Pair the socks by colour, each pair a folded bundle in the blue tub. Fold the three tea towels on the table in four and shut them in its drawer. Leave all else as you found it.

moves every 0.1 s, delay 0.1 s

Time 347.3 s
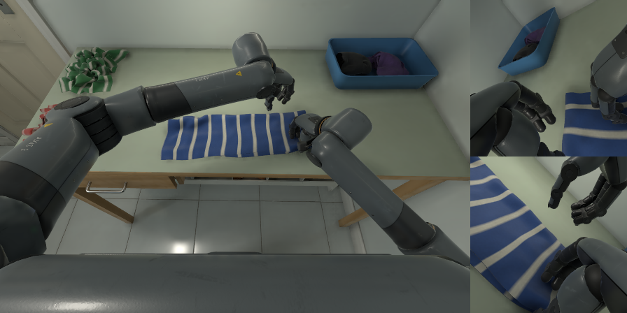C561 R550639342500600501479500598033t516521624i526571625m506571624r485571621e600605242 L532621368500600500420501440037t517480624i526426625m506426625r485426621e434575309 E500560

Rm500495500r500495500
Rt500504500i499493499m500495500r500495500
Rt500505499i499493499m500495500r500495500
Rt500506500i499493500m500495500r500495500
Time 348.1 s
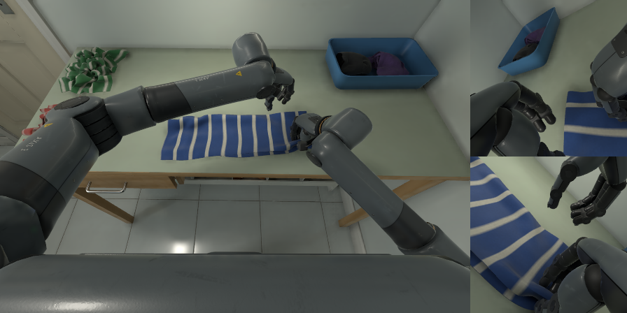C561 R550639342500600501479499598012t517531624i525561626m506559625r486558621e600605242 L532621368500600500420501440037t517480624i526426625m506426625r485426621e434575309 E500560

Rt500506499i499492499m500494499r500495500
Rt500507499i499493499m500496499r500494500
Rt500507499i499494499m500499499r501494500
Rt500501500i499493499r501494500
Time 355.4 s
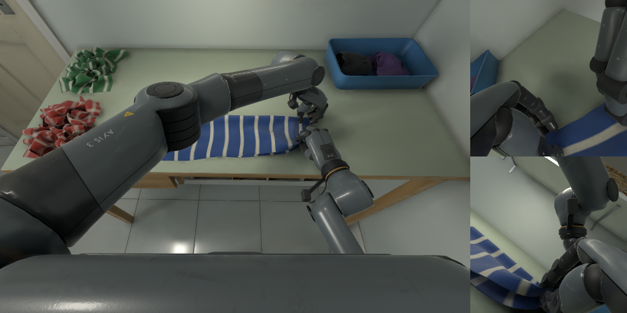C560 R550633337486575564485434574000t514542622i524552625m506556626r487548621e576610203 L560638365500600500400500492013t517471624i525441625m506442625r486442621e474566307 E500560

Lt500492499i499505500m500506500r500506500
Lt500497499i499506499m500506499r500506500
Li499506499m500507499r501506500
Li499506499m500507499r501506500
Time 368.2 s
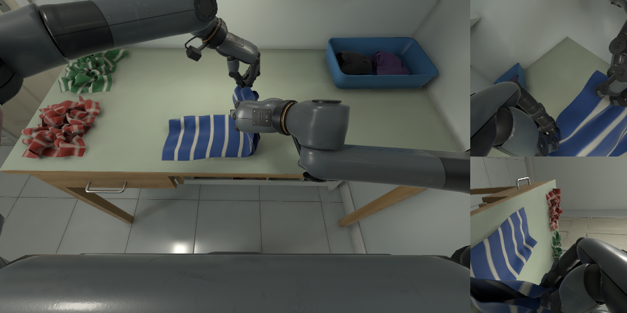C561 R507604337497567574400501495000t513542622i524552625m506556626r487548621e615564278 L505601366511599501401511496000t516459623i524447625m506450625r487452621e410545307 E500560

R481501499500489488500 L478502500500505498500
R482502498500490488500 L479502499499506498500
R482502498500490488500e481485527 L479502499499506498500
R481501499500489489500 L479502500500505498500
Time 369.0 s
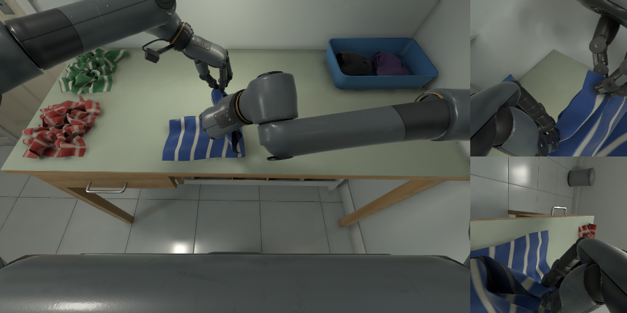C561 R490606337497567574413536465000t513542622i524552625m506556626r487548621e597553300 L487603365517598498402517511000t516459623i524447625m506450625r487452621e402550302 E500560

R480504498499489489500 L479505500499506496500
R481505499498490489500 L479507500499506496500
R480506499498490489500 L478508500499506496500e498506498
R480508498499489489500 L479510500499506495500e498506497
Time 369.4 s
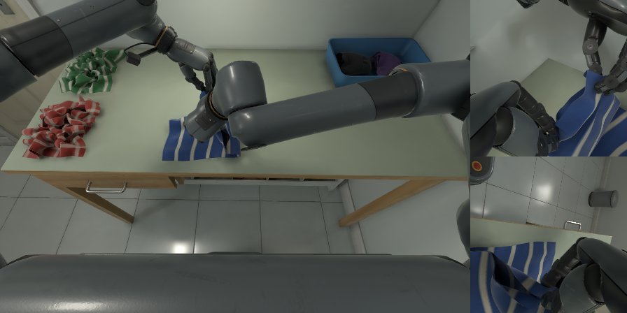C561 R482609336497569573427549451000t513542622i524551625m506556626r487548621e584549308 L478606365522597495405523519000t516459623i524447625m506450625r487452621e400553300 E500560

R480509498499489489500 L479511500499506495500
R481510498498489488500 L479512500499506495500
R480510498498489489500 L480513500499506496500
R480511498498489489500 L480514500499506496500
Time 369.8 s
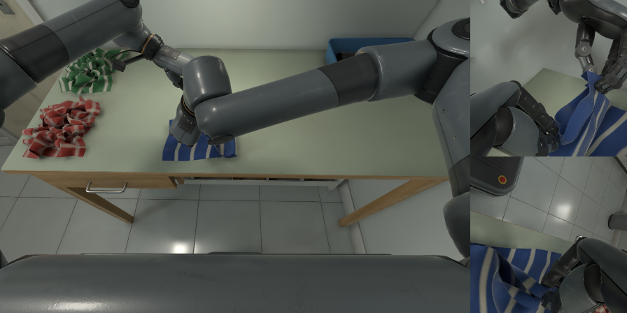C561 R472613336497571571449559438000t513542622i524551625m506556626r487548621e570546313 L468612364530595491409531528000t516459623i524447625m506450625r487452621e401557300 E500560

R481512498498490489500 L481514500499506496500
R482512498499489489500 L481515501498506495500
R482513498499489489500 L481515501498507495500
R482515498499489490500 L482517500498507495500
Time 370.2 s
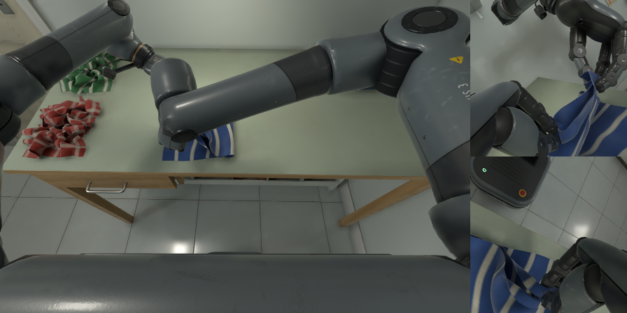C561 R464619336498572569470565430000t513542622i524551625m506556626r487548621e554545315 L459618364535592485415538535000t517459623i524447625m506450625r487452621e404562301 E500560

R483516498499489490500 L483519500498507495500
R483517498499489489500 L483520501498507496500
R484517498499489490500 L484519501498507496500
R488514498499492493500 L489515501499505497500
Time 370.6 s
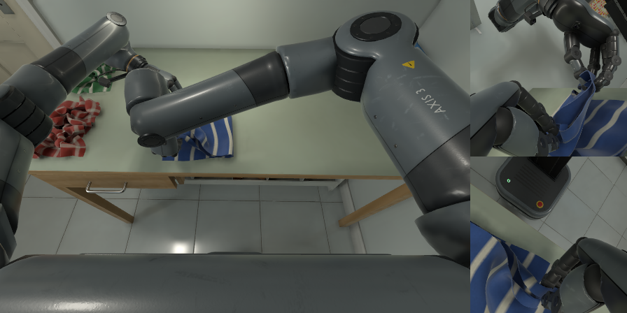C561 R457626335498574568490567426000t513542622i524551624m506556626r487548621e540548314 L453625364540589479421545541000t517459623i524447625m506450625r487452621e415567306 E500560

R493508498499495496500 L494509500499503498500
R497503498499497498500 L498503499
hold
R499500499
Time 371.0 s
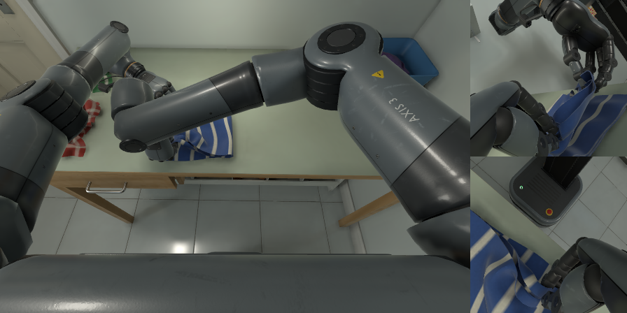C561 R455629335498575566500567425000t512542622i524551624m506556626r487548621e535549312 L450629364542588476424548543000t517459623i524447625m506450625r487452621e422567309 E500560

hold
L501500501
hold
hold
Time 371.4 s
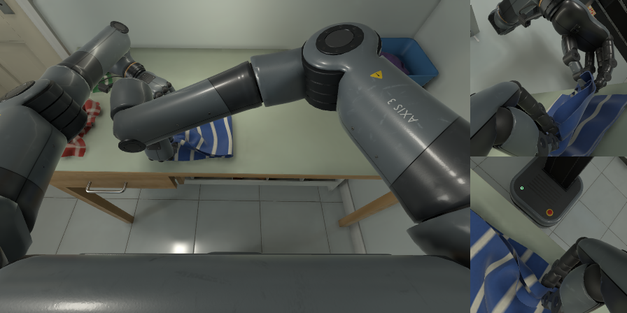C561 R455629335498575566500567425000t512542622i524551624m506556626r487548621e535549312 L450629364541588476423548543000t517459623i524447625m506450625r487452621e422567309 E500560

R499500499 L500500500
R498502499e498497499 L498502501
R497504498e497499499 L496505501501499500500
R496505497 L496506501501498500500
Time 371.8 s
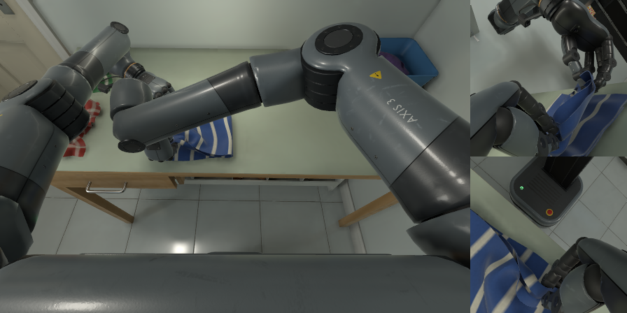C561 R454630335498575567500567425000t512542622i524551624m506556626r487548621e534549312 L449630364542588477423548543000t517459623i524447625m506450625r487452621e425567310 E500560

R496504497 L496505500500498500500
R497503497 L498503501500499500500
Le502501499
L501500501
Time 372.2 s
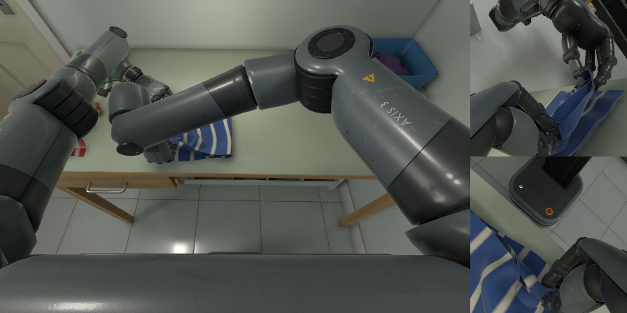C561 R453631335498575567500567425000t512542622i524551624m506556626r487548621e533550312 L448632364542588478422548541000t517459623i524447625m506450625r487452621e427568310 E500560

hold
hold
hold
Rt507521491i499487494m500491495r500502500 Lt503477489i499514493m500507496r500498500
Rt505506497i500499498m500500497r499508500 Lt502492496i500501498m500497499r499490501
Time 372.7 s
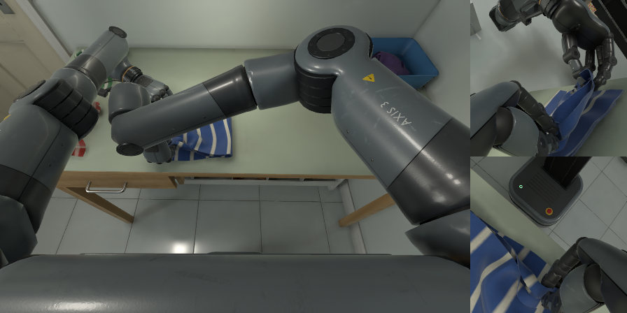C561 R453631335498575567500567425000t512542622i524551624m506557626r487548621e533550312 L447632364542588477422548541000t517459623i524447625m506450625r487452621e426568310 E500560

Rt505488501i501510500m500510499r498517501 Lt500510500i501490500m500487500r499486500
Rt504482502i502518501m500511499r498521501 Lt500517501i501487500m500482501r499485500
Rt504480502i502518500m500512500r499514500 Lt499520501i501486499m500484500r499491499
Rt501488501i501511500m500506500 Lt500511501i501492500m500492500r499492500
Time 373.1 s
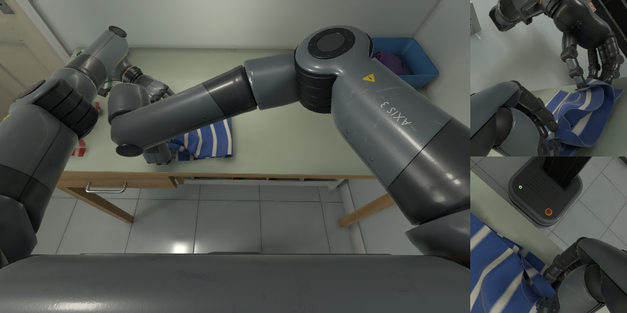C561 R453631334497575566500566425027t517525624i526569625m506569625r485569621e533550312 L448632364542588478422548541026t517474623i525432624m506431625r486436621e426568310 E500560

Rt500496500i500503500m500502500 Lt500503501m500498500
Lt500499500m500501500
Lt500499500i500501500
Rt500501500
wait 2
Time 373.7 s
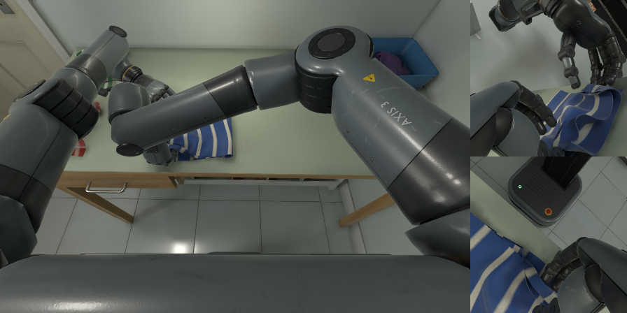C561 R453631334497575566500566425029t517524623i526570625m506570625r485569621e533550312 L448632364542588478422547541027t517475624i525431625m506431625r486432621e426568310 E500560

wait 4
R500500497500501500500 L497499501500498501500e489501496
R501501494499501501500 L493497502500496501500e477502490
R501502490497501501500 L486494502501493501500
R501502488495502501500 L481491502501490502500
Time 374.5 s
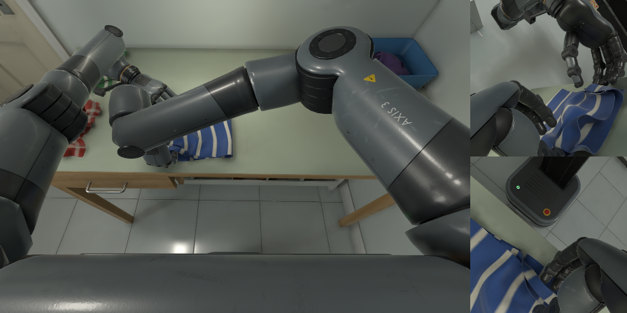C561 R453632332497576565498565424029t517524623i526570625m506570625r485569621e534550312 L445630365542589481419546537027t517475624i525431625m506431625r486432621e417568306 E500560

R502502488495502501500 L481490501501488503500
R502502490496501501500 L484490499501487503500
R502501492 L486489498500486504500
R502501492498501500500 L486489497500486504500
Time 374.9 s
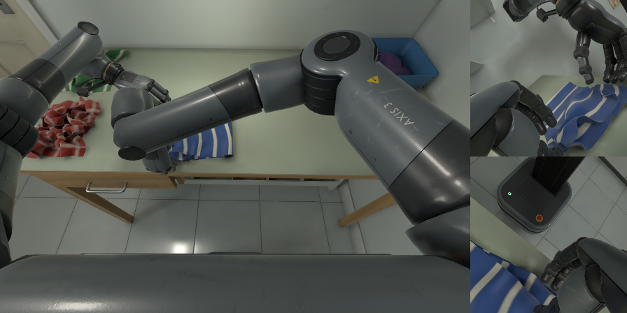C561 R454633327498580560496560420029t517524623i526570625m506570625r485569621e536551312 L436625365539592490410540519027t517475624i525431625m506431625r486432621e400567296 E500560

R501501492 L487489496500486504500
R501501492499501501500 L488489496500486503500
R501501493498501501500 L489489496500486504500
R502500494 L490489495500486504500
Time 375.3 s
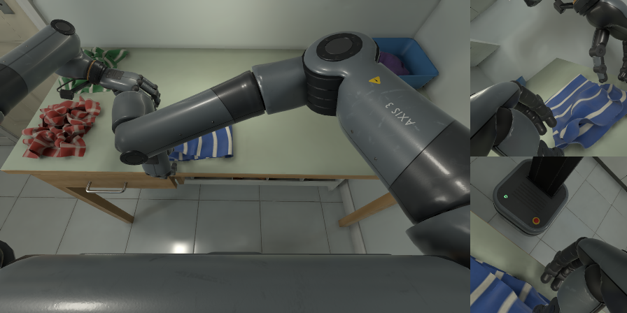C561 R454633324498581558494558419029t517524623i526570625m506570625r485569621e537552313 L432621364535594497406535502027t517475624i525431625m506431625r486432621e388563285 E500560

R502500495499500500500 L491488494501486504500
R501500496498500500500 L492488492501486504500
R500500497498501500500 L493488491500486504500
R501500498 L495489491500487503500
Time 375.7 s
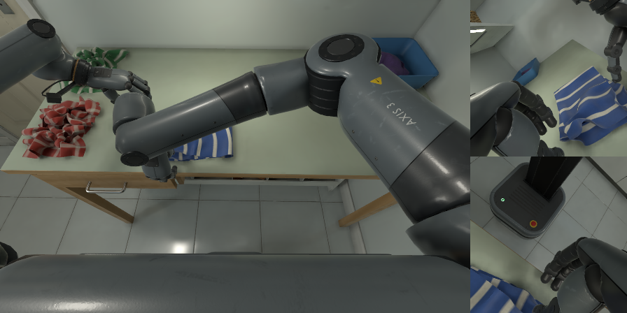C561 R454633322498582557493556418029t517524623i526570625m506570625r485569621e537552313 L428616361528596505406529482027t517475624i525431625m506431624r486432621e379555274 E500560

R501500499499500501500 L498492493500490502500
L500495495500494502500e495486490
L500498497500497501500
hold
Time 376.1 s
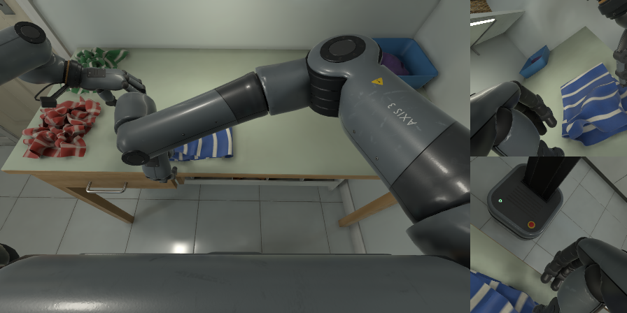C561 R454634322498583556493556417029t517524623i526570625m506570625r485569621e538553313 L427614359525596508408526472027t517475624i525431625m506431624r486432621e377550269 E500560

hold
hold
hold
Re496492500
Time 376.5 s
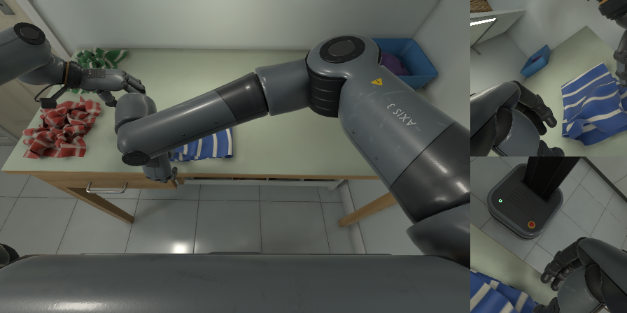C561 R455634322498583556493556417029t517524623i526570625m506570625r485569621e538553313 L427614359525596508408526472027t517475624i525431625m506431625r486432621e377550269 E500560

Re494482501
Re492479500 L500500500e500502500
R502496498500502501500e502490501 Le500500500
R505489497500504502500e511494503
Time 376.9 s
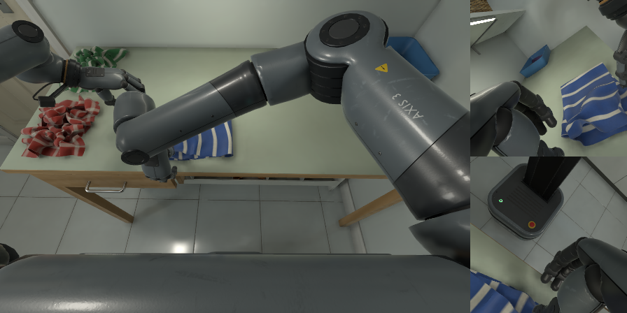C561 R455632321498583556492556417029t517524623i526570625m506570625r485569621e537546313 L427614359525596508408527472027t517475624i525431625m506431625r486432621e377550269 E500560

R513481493500507505500e523492506 Le500500500
R518469490501510507500
R520470491502512508500
R520477494502513509500
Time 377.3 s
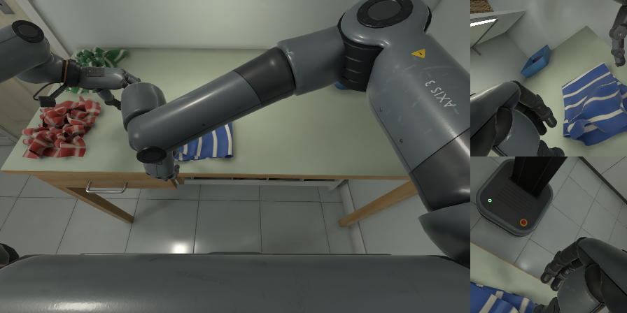C561 R462621318498581558472556422029t517524623i526570625m506570625r485569621e549540315 L427614359525596508408526472027t517475624i525431625m506431624r486432621e376550269 E500560

R519482498501513509500
R519487501499512509500
R519490503499512509500
R519490503499512509500
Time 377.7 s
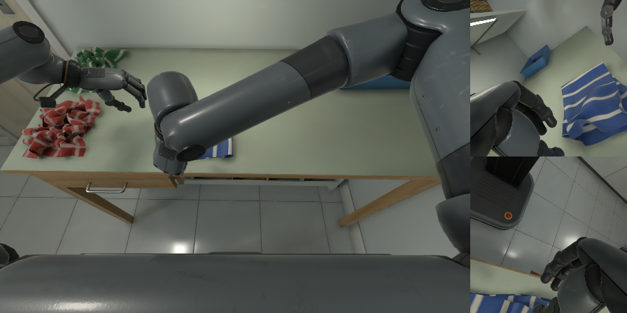C561 R470615318498581558453551428029t517524623i526570625m506570625r485569621e565538314 L427614359525596508408527472027t517475624i525431625m506431624r486432621e377550269 E500560

R519490503499513508500
R518491504500513508500
R518492505500512509500
R518492505499512509500
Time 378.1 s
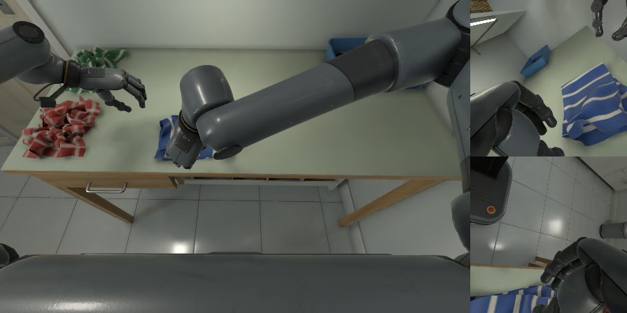C561 R478611320498581558434543438029t517524623i526570625m506570625r485569621e579539310 L427614359525596508408527472027t517475624i525431625m506431625r486432621e377550269 E500560

R519492506499512509500
R519493506500512509500
R518493506500512508500
R518494506499513508500
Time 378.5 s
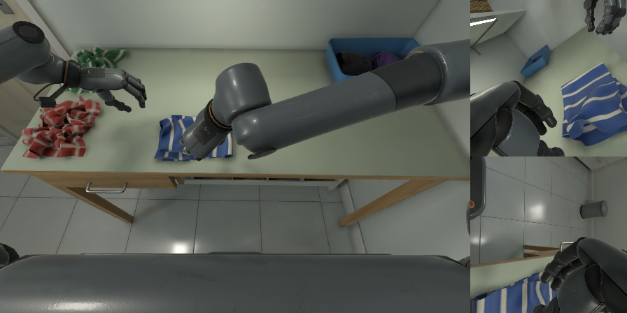C561 R487607322498582558417531454029t517524623i526570625m506570625r485569621e592541304 L427614359525596508408526472027t517475624i525431625m506431624r486432621e377550269 E500560

R518495506500513509500
R519495506500512509500e526505480
R519495506500512509500e524498480
R518496507500512509500e516472483
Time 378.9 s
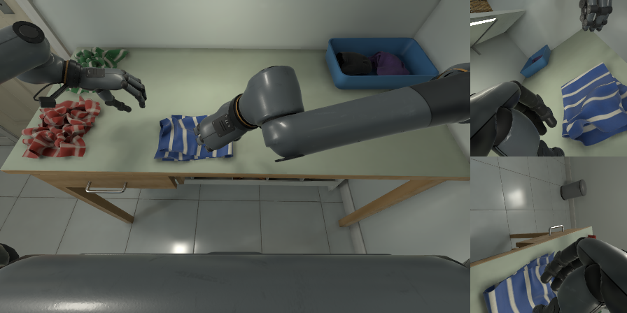C561 R494605325498582558407520468029t517524623i526570625m506570625r485569621e603543295 L427614359525596508408526472027t517475624i525431625m506431625r486432621e376549269 E500560

R517497507500512509500e506445486
R518496507499512508500e501448486
R519497505499511508500e507471483
R520499505499512508500e513489482
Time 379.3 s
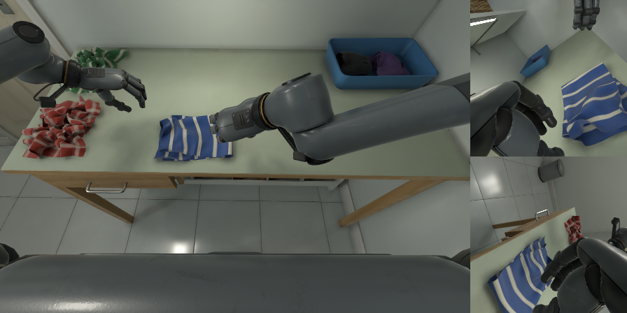C561 R502604327498581558401508485029t517524623i526570625m506570625r485569621e607525289 L427614359525596508408527472027t517475624i525431625m506431625r486432621e377550269 E500560

R521499505499512509500e515499481
R521499505499512509500e517504479
R521500504498513509500e518506478
R521500504497513508500e515505479
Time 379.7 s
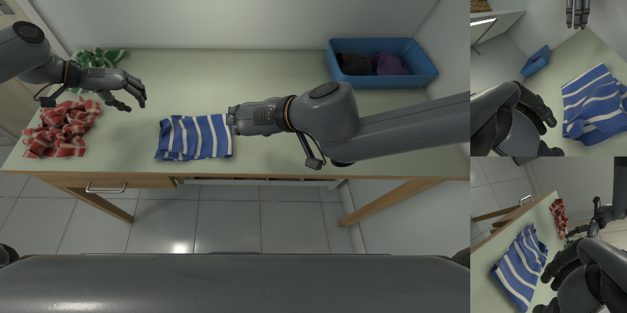C561 R512604329498583556400493507029t517524623i526570625m506570625r485569621e613526280 L427614359525596508408526472027t517475624i525431625m506431625r486432621e377550269 E500560

R521499504496512508500e512503479
R522500504496512508500
R523501505496513507500
R523500504495513507500
